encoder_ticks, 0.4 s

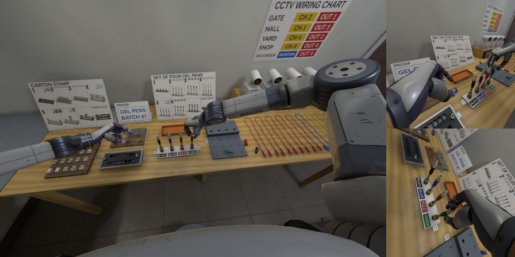R joints 101 32 -124 105 62 -29 45, 538 -55 136, 0 0 -100, 69 72 0, 17, tips 15 31 125, 23 62 126, 6 63 125, -10 40 66, -21 39 60. L joints 94 71 -127 100 22 23 99, 534 248 175, 3 -73 -68, -92 24 -30, 10, tips 15 -29 124, 15 -64 125, 7 -44 74, -10 -40 66, -21 -39 60. Torso joints 727. Base. Head -7 49. Camera 128 -10 656, 66 -8 -75, -12 -99 0
3192,2417,634,3247,2753,1717,2566,17,15,31,125,23,62,126,6,63,125,-10,40,66,-21,39,60,3116,2856,599,3182,2294,2308,3174,10,15,-29,124,15,-64,125,7,-44,74,-10,-40,66,-21,-39,60,727,0,0,2048,1970,2602

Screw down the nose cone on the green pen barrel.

3189,2418,633,3169,3199,1781,1948,17,15,31,125,23,62,126,6,63,125,-10,40,66,-21,40,59,3120,2856,597,3184,2292,2306,3177,10,15,-29,124,15,-64,125,6,-44,73,-10,-40,66,-21,-39,60,726,0,0,2048,1971,2602
